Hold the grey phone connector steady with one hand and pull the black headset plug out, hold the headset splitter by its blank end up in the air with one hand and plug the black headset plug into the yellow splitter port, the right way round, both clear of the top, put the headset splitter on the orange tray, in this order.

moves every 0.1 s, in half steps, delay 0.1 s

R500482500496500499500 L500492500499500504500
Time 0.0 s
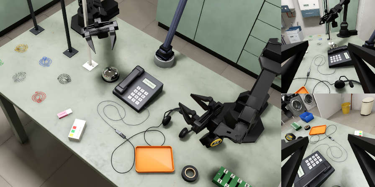C553 R479720466522535409404521484066 L551716407431507572572512568066

R501484496497502497500 L494500500490502505500
R502488490500506494496 L484514498478506509495
R502490484504510491500 L472530496461514513500
R502490477507514488495 L459544495446520518494
R501490475507520486500 L455552496436526523500
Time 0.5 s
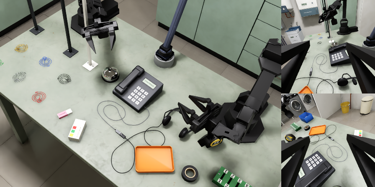C553 R479720465521536409404524487062 L549718408432511573573521565061

R500490472508522484496 L452556497430530527496
R499490470507526481500 L450556496427534530500
R499488470507528481496 L450556496429538531497
R499490470508528479500 L450554496430540532500
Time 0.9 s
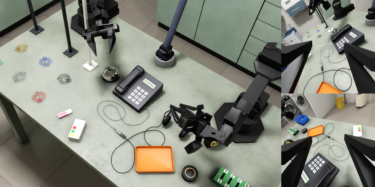C553 R478721462514540410406534500054 L543728407441529575576550540053

R500488472510530480496 L450554496432542532497
R502490473508530479500 L450552496434544533500
R501490475508532478496 L449548494436546534497
R502492477507532477500 L449546494436548534500
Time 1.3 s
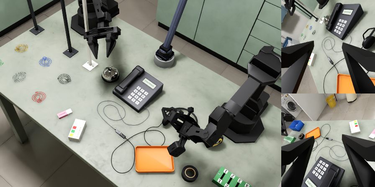C553 R477721458504545411412543518046 L536737407451547573570571501047

R504490478506532479496 L447544493438550534497
R505490481506532479500 L445544494440552535500
R506490483506532479496 L443542493442554536497
R506492485504532478500 L442538495442554536500
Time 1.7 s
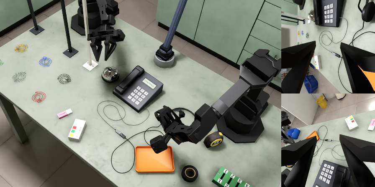C553 R477722455494549413422552535038 L529745406460563567551576459041

R507492488502534477497 L440536495444556537497
R507492488501534479500 L439534496444558535500
R508492490501534479500 L438532496446558535500
R508490490501532481500 L437530498447560533500
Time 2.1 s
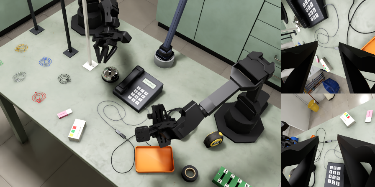C553 R478723453484554417437559550031 L522753406466575557520565427035

R509490493500530483500 L434526499449560534500
R508490495500528483500 L434524501449562534500
R508490496499528485500 L432522504449562532497
R509490499497526486500 L431520506451562533500
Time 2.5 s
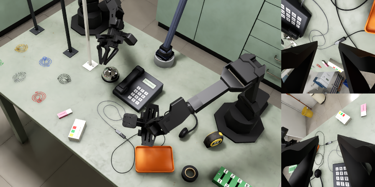C553 R478724453476557422452563561031 L513759406470583546483543411035

R509490499496522488500 L431516508452562531500
R509488499497518490500 L434512510457558529500
R507486498497516490500 L441508510462550526500
R507486498496514492500 L453514512471538519500
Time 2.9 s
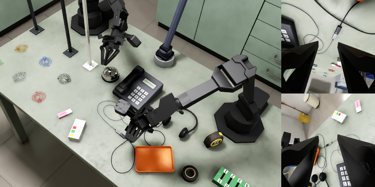C553 R479724453470559425465566566031 L504763407470589534448515416032

R507488498496512492500 L466528511481526512500
L477528511489516507500
hold
L489502502
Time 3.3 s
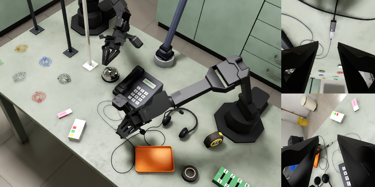C553 R480724453467560427471567569031 L499768409470591529433502426032

hold
hold
L482496502498500506500
L466506504496498509500
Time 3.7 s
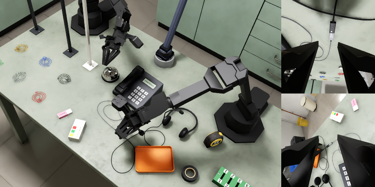C553 R480725453466560428472567569031 L499770409470591529432501426032

L456516509496498511500
L453522510496498511495
L463526512
L477530511500498504494
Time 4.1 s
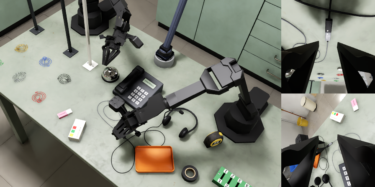C553 R480725453466560428472567569031 L495774410467591527433498426027

L484528509
L486526508
L489520507
hold
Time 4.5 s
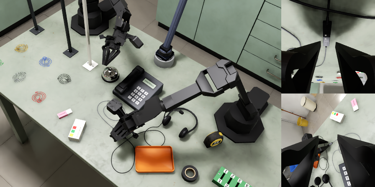C553 R480725453466560428472567569031 L493780411467590527433498425024

L494502504499500502500
hold
R503486499
L496496505
L497498507
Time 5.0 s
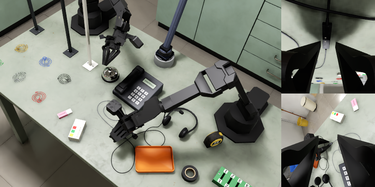C553 R480724453466560428472567569031 L493781411467590527433498425024

L499500508
hold
hold
hold
